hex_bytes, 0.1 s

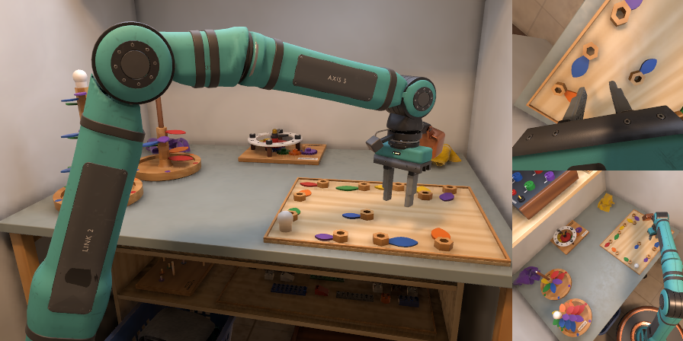R 301 361 865, -4 100 -2, -66 -1 75, 42. Base. Camera 456, -1 31 95, 100 4 0

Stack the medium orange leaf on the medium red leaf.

7F16ED8497F57E27E29E9800800800
